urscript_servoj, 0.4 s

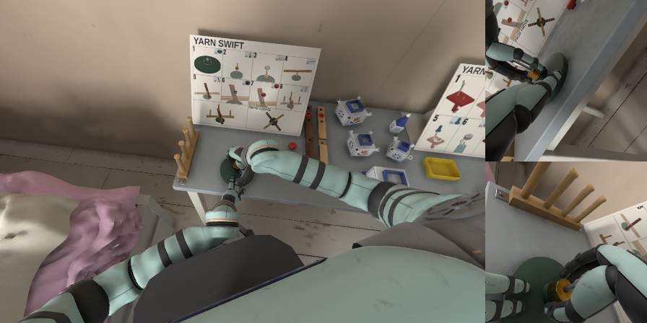R joints 19 35 -42 107 34 -71 55, 431 -134 41, 0 -1 -100, 95 33 0, 37, tips 13 15 105, 18 64 105, 4 64 105. L joints 26 8 -72 93 12 -85 76, 323 -70 1, 9 11 -99, -86 51 -3, 25, tips 46 -87 63, 22 -121 81, 4 -129 85. Torso joints 279. Base. Camera 110 -16 671, 46 -20 -87, -33 -94 4
servoj([0.3350, 0.6040, -0.7326, 1.8652, 0.5867, -1.2447, 0.9648]) # right
rq_move(139) # right
set_thumb([0.013, 0.015, 0.105]) # right
set_index([0.018, 0.064, 0.105]) # right
set_middle([0.004, 0.064, 0.105]) # right
servoj([0.4606, 0.1411, -1.2575, 1.6266, 0.2010, -1.4918, 1.3325]) # left
rq_move(176) # left
set_thumb([0.046, -0.087, 0.063]) # left
set_index([0.022, -0.121, 0.081]) # left
set_middle([0.004, -0.129, 0.085]) # left
set_torso([0.279])
set_base([0.000, 0.000, 0.0000])

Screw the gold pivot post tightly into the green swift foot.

servoj([0.6658, 0.8558, -1.0417, 1.6626, 1.4546, -0.8096, -0.2674]) # right
rq_move(138) # right
set_thumb([0.013, 0.014, 0.105]) # right
servoj([0.4640, 0.1366, -1.2503, 1.6139, 0.2302, -1.4989, 1.3183]) # left
rq_move(187) # left
set_index([0.022, -0.120, 0.081]) # left
set_middle([0.006, -0.122, 0.093]) # left
set_base([0.000, 0.000, 0.0001])
